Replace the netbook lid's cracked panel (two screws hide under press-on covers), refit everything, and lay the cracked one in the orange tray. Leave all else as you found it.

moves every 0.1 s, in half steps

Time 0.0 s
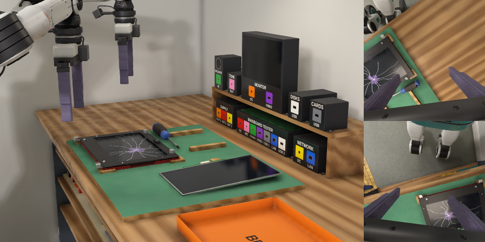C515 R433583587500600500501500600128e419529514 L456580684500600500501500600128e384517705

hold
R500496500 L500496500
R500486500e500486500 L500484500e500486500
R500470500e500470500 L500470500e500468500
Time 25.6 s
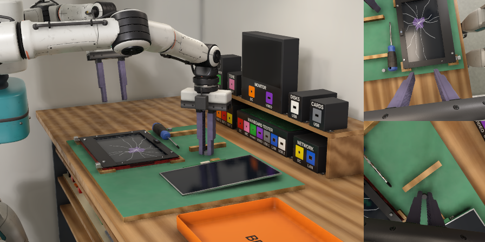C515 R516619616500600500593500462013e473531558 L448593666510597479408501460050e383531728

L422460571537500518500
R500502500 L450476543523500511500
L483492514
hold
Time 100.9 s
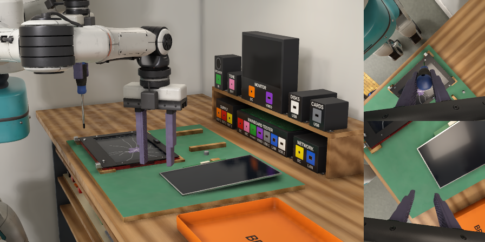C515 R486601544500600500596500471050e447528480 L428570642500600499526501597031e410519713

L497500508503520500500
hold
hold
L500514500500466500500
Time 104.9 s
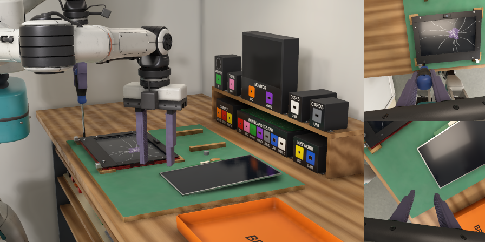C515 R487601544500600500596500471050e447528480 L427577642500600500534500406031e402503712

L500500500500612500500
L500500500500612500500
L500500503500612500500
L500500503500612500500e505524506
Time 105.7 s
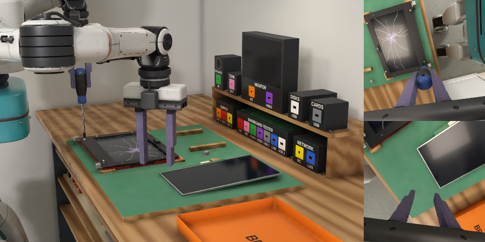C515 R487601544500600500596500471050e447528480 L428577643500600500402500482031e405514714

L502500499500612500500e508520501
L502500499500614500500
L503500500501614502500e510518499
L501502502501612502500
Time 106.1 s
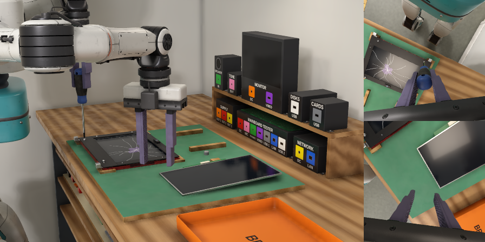C515 R487601544500600500596500471050e447528480 L428577643500600500423500563031e407518714

L502500499500612500500
L500500497500612500500e509518498
L499500498500612500500
L502500499500614500500
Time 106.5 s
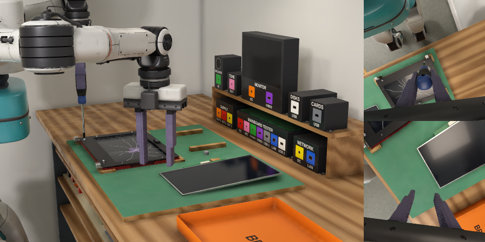C515 R487601544500600500596500471050e447528480 L428578642500600500498500600031e409523714

L500502500500606500500e506514498
L500508500500564500500
L500514500502514499500
L500510500500456500500
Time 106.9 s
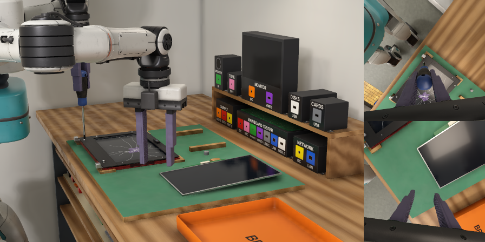C515 R487601544500600500596500471050e447528480 L428579642500600500531500595031e410525714

L500506500500408500500
L498506501500388500500
L498506501500386500500e490480506
L498506501499386498500
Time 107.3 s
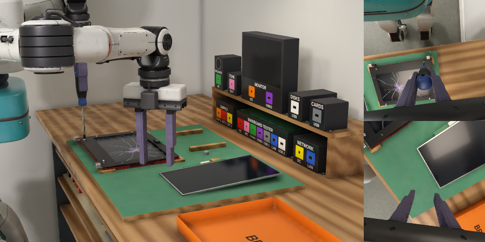C515 R486601544500600500596500471050e447528480 L428579642500600500451500587031e409522714

L498506501500386500500
L498506501500384500500
L498506501500384500500
L498506501500386500500e490480504
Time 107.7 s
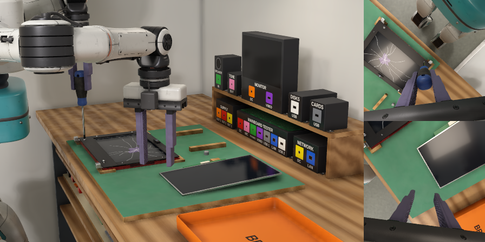C515 R486601544500600500596500471050e447528480 L428579642500600500402500519031e407519714

L498506501500386500500
L497506500502384499500
L497506500502384499500e493478498
L498506501500384500500
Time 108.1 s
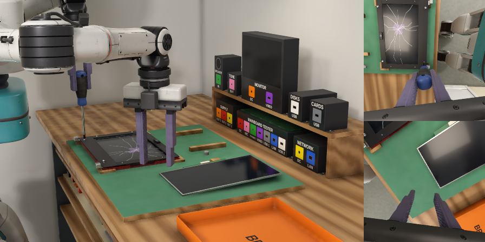C515 R486601544500600500596500471050e447528480 L427579642500600500422500437031e406514714

L498506501500384500500
L500506500500386500500e493476495
L499506498500386500500
L499506498500384500500
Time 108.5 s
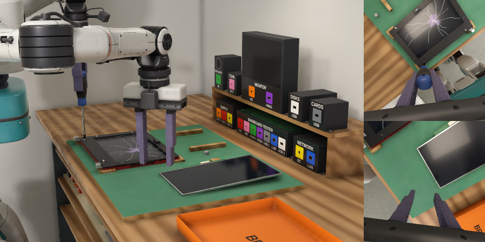C515 R486601544500600500596500471050e447528480 L427579642500600500498500400031e404509714

L499506498500384500500
L500506500501386502500e495474494
L500506500501386502500
L500506500500384500500
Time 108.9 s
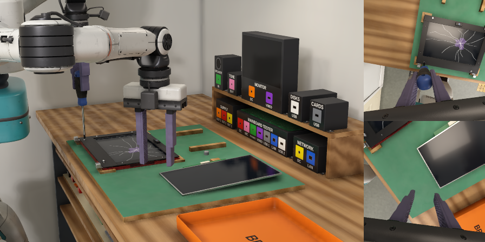C515 R486601544500600500596500471050e447528480 L428579642500600500575500434031e402503712

L500506500500392500500e491474492
L500506500500434500500
L500506500500476500500
hold
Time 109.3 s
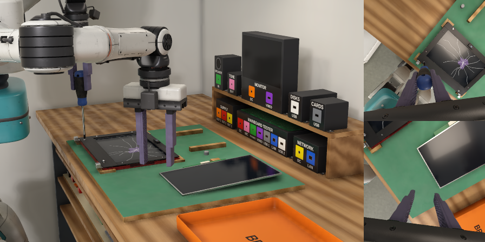C515 R486601544500600500596500471050e447528480 L428579642500600500595500469031e401500711

hold
L498496501
L498488501500508500500
L500488500500548500500
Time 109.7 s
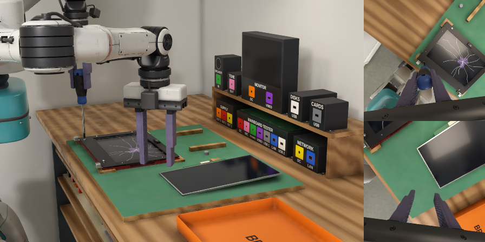C515 R487601544500600500596500471050e447528480 L428577642501600500592500461031e400500711

L499494498500590500500
L498500501501608502500
L498500501500612500500e508524506
L500500500500612500500
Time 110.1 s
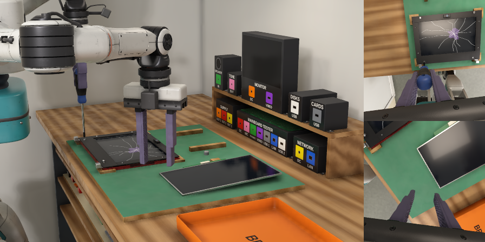C515 R487601544500600500596500471050e447528480 L427577642500600500534500406031e403505713

L498500501500612500500
L500500500500614500500e508524506
L501500502500614500500
L500500503500612500500
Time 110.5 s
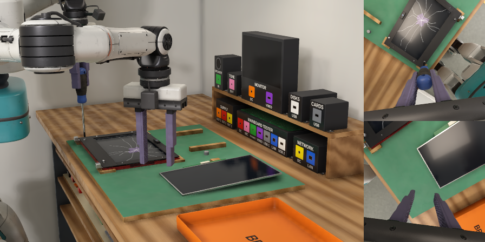C515 R487601544500600500596500471050e447528480 L427577642500600500450500413031e405510714

L501502502500612500500e505520503
L501502502500612500500
L500500500500612500500
L500500500501614502500
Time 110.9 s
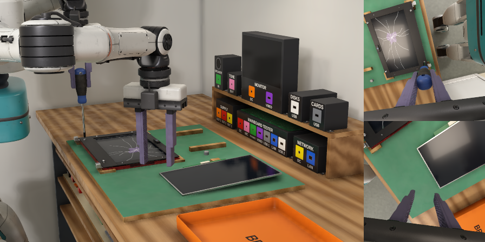C515 R487601544500600500596500471050e447528480 L427577643500600500402500481031e406516715

L500500500501614502500e508518501
L503500500500612500500
L503500500500612500500
L502500499500614500500
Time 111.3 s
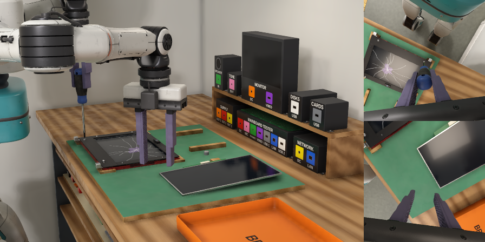C515 R487601544500600500596500471050e447528480 L428577642500600500423500563031e408520714

L502500499500614500500e507516496
L500500500500612500500
L500500500500612500500
L502500499500612500500e509516495
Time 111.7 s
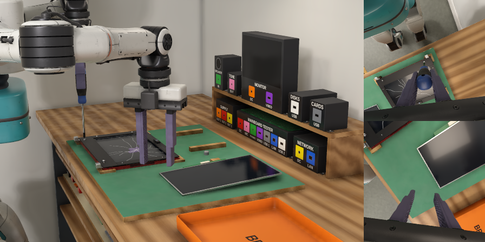C515 R487601544500600500596500471050e447528480 L428577642500600499498501600031e409525714

L500502497502604499500e502492499
L499508498502566499500
L500514500500514500500e495498504
L500510500500454500500e495494504
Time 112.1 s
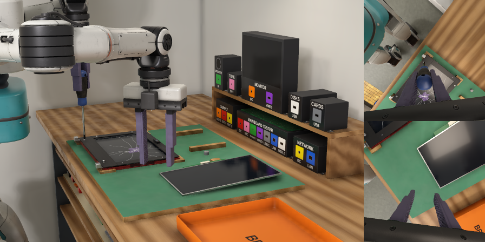C515 R486601544500600500596500471050e447528480 L428579642500600500530500595031e410524714

L500506500500410500500e494486502
L500506503500390500500
L500506503500384500500
L498506501500384500500
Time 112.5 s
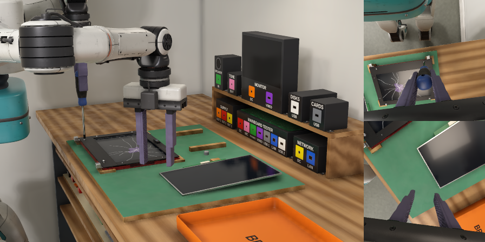C515 R486601544500600500596500471050e447528480 L428579642500600500451500587031e408521714

L498506501500386500500e491480502
L498506501500386500500
L498506501500384500500
L498506501500384500500e490480504
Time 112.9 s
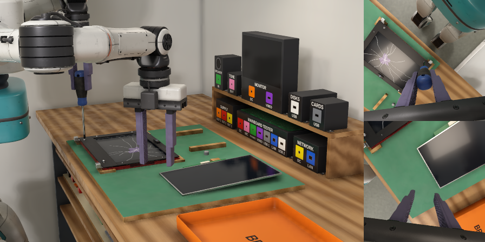C515 R486601544500600500596500471050e447528480 L428579642500600500402500519031e407517714

L498506501500384500500
L497506500500384500500
L497506500502386499500
L497506500500386500500
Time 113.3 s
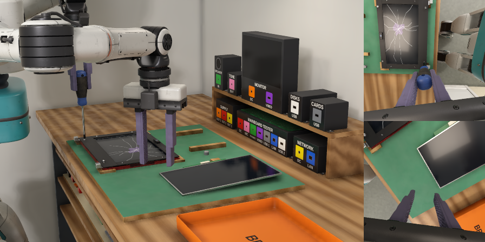C515 R486601544500600500596500471050e447528480 L428579642500600500422500437031e405512714

L497506500500384500500
L499506498500384500500
L499506498500386500500
L500506500500386500500
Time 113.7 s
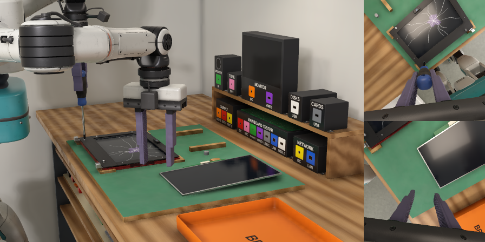C515 R486601544500600500596500471050e447528480 L427579642500600500498500400031e404509714

L500506500500384500500e493478495
L500506500500384500500
L500506500500384500500e492472491
L502506499500384500500
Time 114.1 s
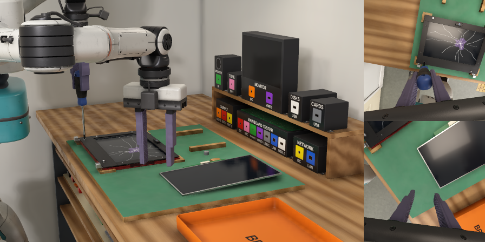C515 R486601544500600500596500471050e447528480 L428579642500600500575500434031e402503712

L502506499500394500500e491466487
L500506500500434500500
L500506500500476500500
hold
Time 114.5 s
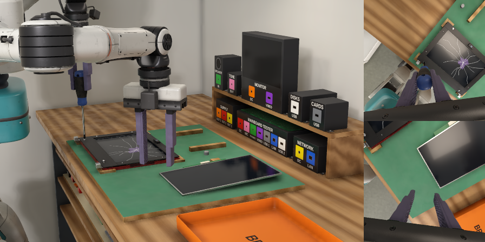C515 R486601544500600500596500471050e447528480 L428579642500600500595500468031e401498711

hold
L498496501
L498488501500506500500
L500488500500546500500
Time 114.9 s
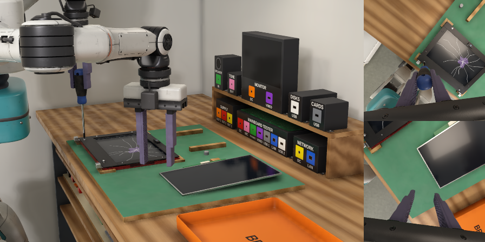C515 R487601544500600500596500471050e447528480 L428577642500600500592500462031e400498711

L500494500500590500500
L500500500500610500500e508522506
L498500501500612500500
L498500501500612500500
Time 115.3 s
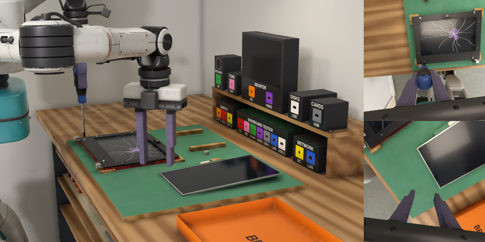C515 R487601544500600500596500471050e447528480 L427577642500600500535500406031e402503712

L498500501500612500500
L498500501500612500500e508522503
L500500500500614500500
L501500502500614500500
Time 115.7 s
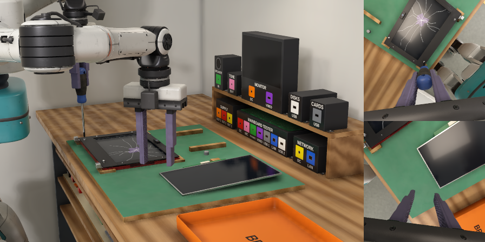C515 R487601544500600500596500471050e447528480 L427577642500600500450500413031e404509714

L501502502500612500500e508524503
L501502502500612500500
L501500502500614500500
L500500500500614500500e507518499
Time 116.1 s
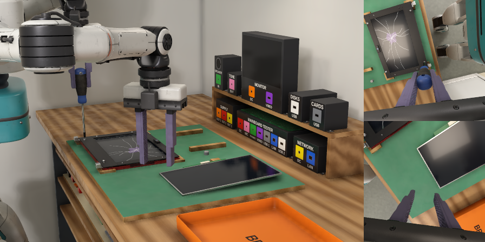C515 R487601544500600500596500471050e447528480 L428577643500600500402500482031e406515715

L500500500501612502500
L502500499501612502500
L503500500500612500500
L503500500500612500500e507518499
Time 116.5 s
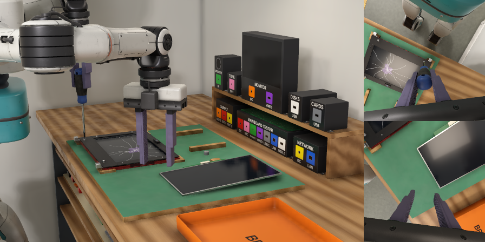C515 R487601544500600500596500471050e447528480 L428577643500600500422500563031e408520714

L500500500500614500500
L499500498500614500500
L500500497500612500500e507516499
L502500499500612500500
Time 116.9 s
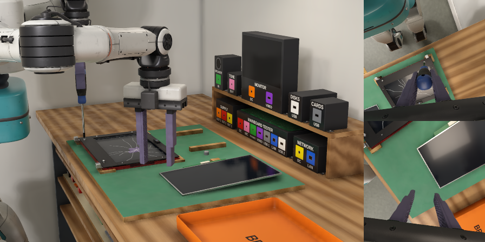C515 R487601544500600500596500471050e447528480 L428577642500600500498500600031e409524714

L502500499500606500500
L500508500500566500500
L500514500502514499500
L500512500502454499500
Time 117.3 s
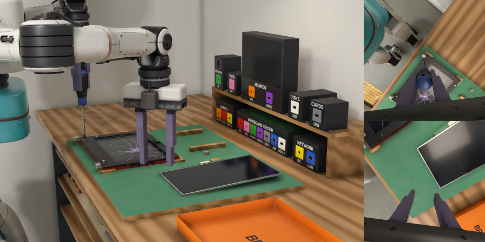C515 R486601544500600500596500471050e447528480 L428579642500600500531500595031e410527713

L500506500500408500500e494484502
L500506503500390500500
L500506503500386500500
L498506501500384500500e490480506
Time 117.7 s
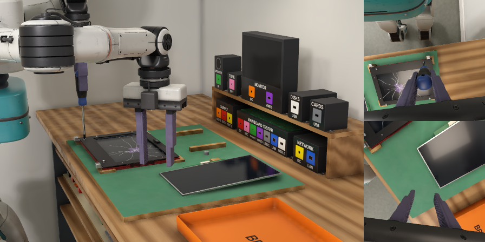C515 R486601544500600500596500471050e447528480 L428579642500600500451500587031e409524714

L498506501500384500500
L498506501500386500500
L498506501500386500500
L498506501500384500500e490480504
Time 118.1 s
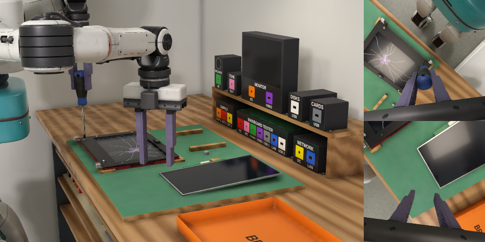C515 R486601544500600500596500471050e447528480 L428579642500600500402500519031e408519714

L498506501500384500500
L497506500500384500500
L497506500502386499500
L497506500500386500500e492478499
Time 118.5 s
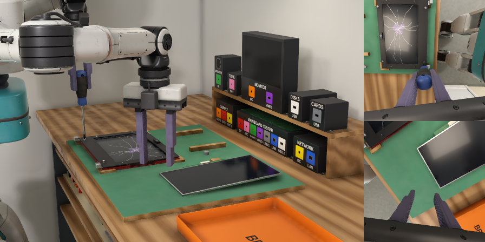C515 R486601544500600500596500471050e447528480 L428579642500600500422500437031e406515714

L497506500500384500500
L499506498500384500500
L499506498500386500500e493476495
L500506500500386500500
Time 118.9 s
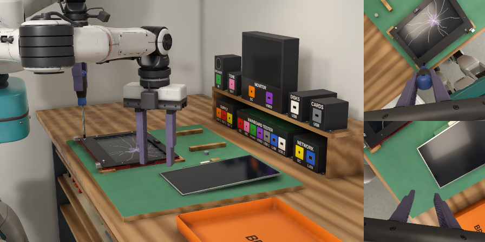C515 R487601544500600500596500471050e447528480 L427579642500600500498500400031e404509714

L500506500500384500500
L500506500500384500500
L500506500500386500500e494474490
L500506500500386500500
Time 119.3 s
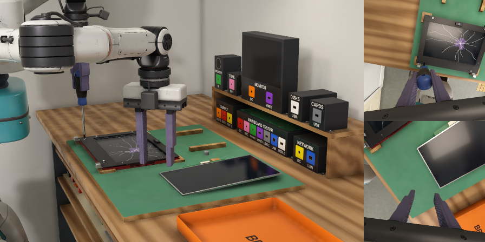C515 R486601544500600500596500471050e447528480 L428579642500600500575500434031e403504713

L500506500500392500500
L500506500500432500500
hold
hold
